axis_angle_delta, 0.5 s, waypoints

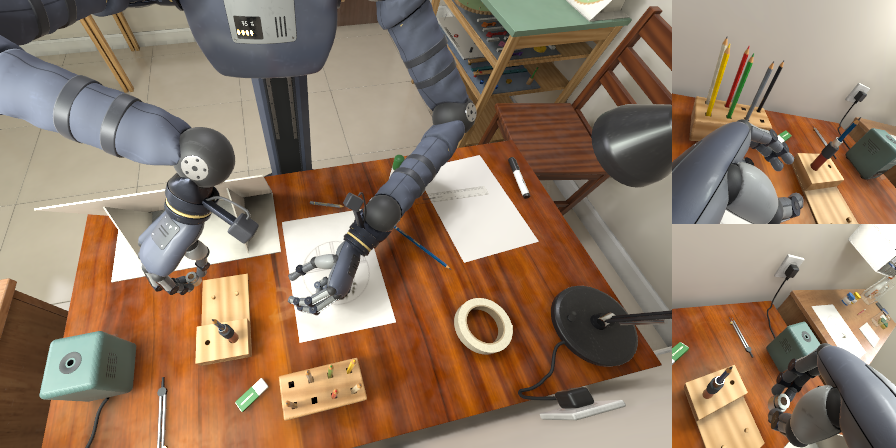R 552 -131 203, 0 0 -100, 62 -79 0, 13, tips 15 32 124, 24 60 125, 6 61 125, -11 43 56, -22 42 51. L 548 29 103, 5 -90 -43, -100 -5 0, 33, tips 15 -23 124, 24 -71 125, 6 -71 125, -10 -40 66, -21 -39 60. Base. Camera 764 70 708, -50 7 -86, 9 100 3

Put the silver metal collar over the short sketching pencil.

right position: 4.3 1.9 1.5; rotation: 0.00 -0.01 1.00 44.3; gripper: 0.0; thumb: 0.1 1.1 -0.3; index: 0.0 -0.6 -0.2; middle: 0.0 -0.5 -0.2; ring: 0.0 0.0 0.0; little: 0.0 0.0 0.0
left position: 0.0 0.0 0.0; gripper: 3.3; thumb: 0.0 0.0 0.0; index: 0.0 0.0 0.0; middle: 0.0 0.1 0.0; ring: 0.0 0.0 0.1; little: 0.0 0.0 0.1
base: 0.0 0.0 0.0
